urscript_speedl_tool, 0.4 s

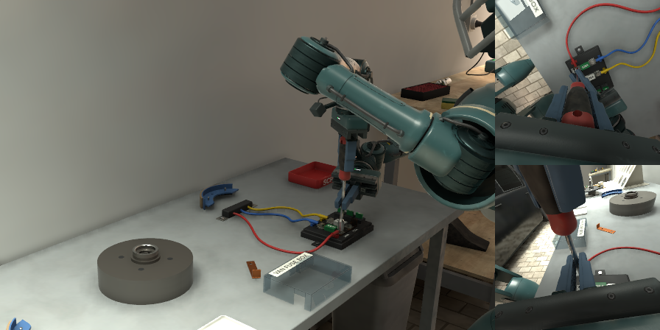R 233 551 1405, -46 30 -84, -88 0 48, 7. L 235 455 1409, 0 100 -1, -20 0 98, 33. Base. Camera 652, 1 31 95, 100 -2 0

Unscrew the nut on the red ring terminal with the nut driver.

speedl(in_tool([0.000, 0.000, 0.000, 0.00, 0.00, 0.00]), a=5) # right
rq_move(239) # right
speedl(in_tool([0.000, 0.000, 0.000, 0.00, -0.01, -1.10]), a=5) # left
rq_move(148) # left
set_base([0.000, 0.000, 0.000])
